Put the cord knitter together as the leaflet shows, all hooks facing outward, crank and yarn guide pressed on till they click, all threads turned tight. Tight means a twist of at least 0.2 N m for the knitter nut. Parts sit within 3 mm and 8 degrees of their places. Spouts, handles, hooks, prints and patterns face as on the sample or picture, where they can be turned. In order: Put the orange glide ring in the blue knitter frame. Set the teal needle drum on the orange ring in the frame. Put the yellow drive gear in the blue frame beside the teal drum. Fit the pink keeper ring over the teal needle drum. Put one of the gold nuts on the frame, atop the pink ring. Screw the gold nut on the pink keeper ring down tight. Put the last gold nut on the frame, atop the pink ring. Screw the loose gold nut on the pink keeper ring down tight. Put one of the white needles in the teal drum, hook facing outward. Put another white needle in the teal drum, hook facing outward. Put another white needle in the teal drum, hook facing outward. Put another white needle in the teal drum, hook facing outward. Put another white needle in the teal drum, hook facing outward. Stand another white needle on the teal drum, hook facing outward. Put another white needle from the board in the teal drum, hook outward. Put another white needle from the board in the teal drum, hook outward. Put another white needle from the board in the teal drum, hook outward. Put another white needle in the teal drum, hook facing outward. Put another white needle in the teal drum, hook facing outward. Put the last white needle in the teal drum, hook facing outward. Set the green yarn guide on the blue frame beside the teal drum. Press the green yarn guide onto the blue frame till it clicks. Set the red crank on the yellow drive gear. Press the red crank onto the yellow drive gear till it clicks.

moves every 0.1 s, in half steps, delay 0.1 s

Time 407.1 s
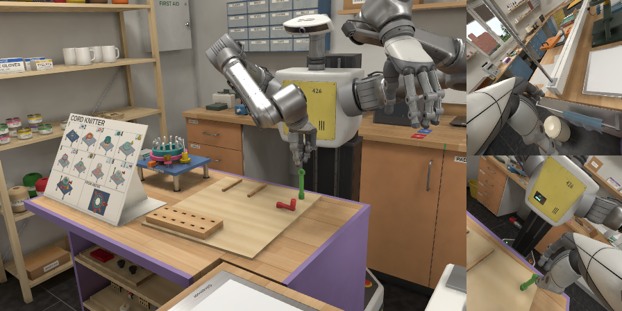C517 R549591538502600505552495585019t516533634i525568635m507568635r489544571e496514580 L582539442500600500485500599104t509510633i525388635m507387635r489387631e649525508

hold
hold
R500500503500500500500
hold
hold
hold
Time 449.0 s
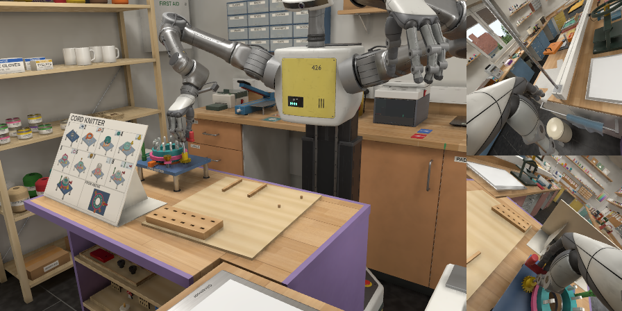C517 R455582587500600500444500417010t516536634i525562635m507562635r489544568e441490680 L582519442500600500485500599104t509510633i525388635m506387635r489387631e650505508

Rt500512497r500500497
Rt500512497r500501497
Rt500513496r500501497
Rt500514496m500491496r500501497
Rt500514496i499493498r500501497
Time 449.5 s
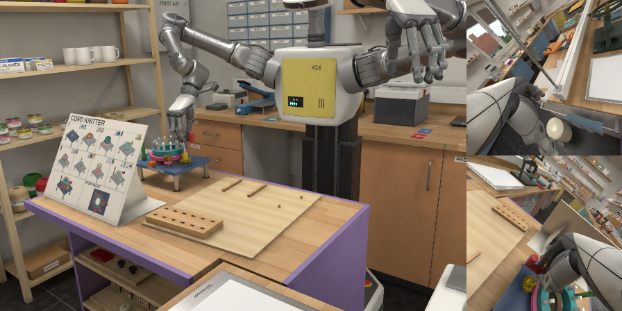C517 R455582587500600500444500417010t516535634i525562635m506562635r489545563e441490680 L582519442500600500485500599104t509510633i525388635m507387635r489387631e650505508

R500494503t500514496
Rt500514496r500501498
Rt500515495r500501499
Rt501517494i498492497m499490495
Rt501518494m499489495
Rt501517494
Rt500508498i500496499m500495498
Rt500499500i501500500m501500500
Ri500501500m500501500
hold
Rt500500499i500501500m500501500
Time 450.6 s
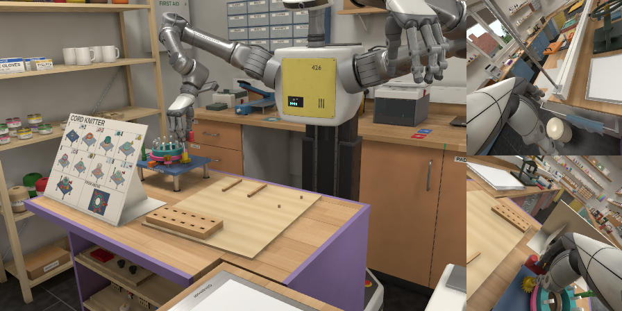C517 R455582587500600500444500417013t516533634i526563636m507564636r489546560e441490680 L582519442500600500485500599104t509510633i525388635m507387635r489387631e650505508

Rt500499500i500502500m500501500
R501498501t499495500i500506500m500506499r500499501
Rt499491500i500510500m500510499r500498505
Rt498490500i500512500m500512500r500497507
Ri500509500m500509500r500498507
Rt500497500i500505500r500500506
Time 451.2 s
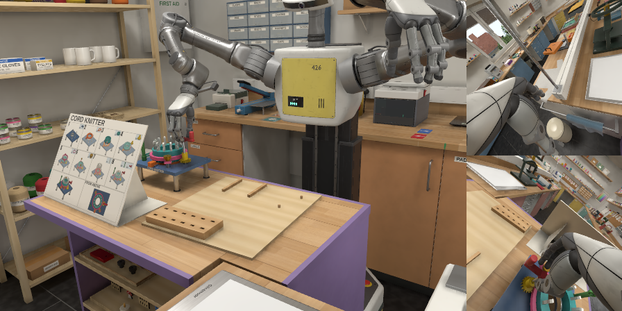C517 R455581587500600500444500417032t514525634i526573636m507574635r489544565e441490680 L582519442500600500485500599104t509510633i525388635m506387635r489387631e650505508

hold
Rt500501500r500500502
hold
R500490503
R500478503
